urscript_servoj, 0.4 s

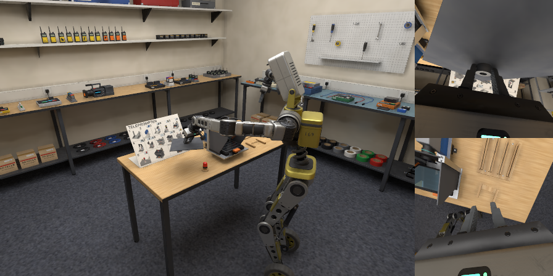R joints 154 92 -111 121 -76 114 32, 305 -399 369, 26 0 -97, 0 -100 0, 30. L joints 97 30 -106 69 -87 47 11, 659 142 197, 49 -26 -83, 49 87 2, 33. Torso joints 433. Base. Camera -51 1502 874, 36 -85 -39, -92 -38 -1
servoj([2.6940, 1.6095, -1.9454, 2.1058, -1.3333, 1.9974, 0.5560]) # right
rq_move(186) # right
servoj([1.6949, 0.5161, -1.8553, 1.1962, -1.5138, 0.8239, 0.1950]) # left
rq_move(178) # left
set_torso([0.433])
set_base([0.000, 0.000, 0.0000])

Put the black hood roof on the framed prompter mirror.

servoj([2.6933, 1.6085, -1.9452, 2.1039, -1.3326, 1.9992, 0.5554]) # right
servoj([1.7917, 0.4566, -1.7676, 1.2116, -1.3510, 0.9711, -0.0049]) # left
rq_move(255) # left
set_base([0.000, 0.000, -0.0003])
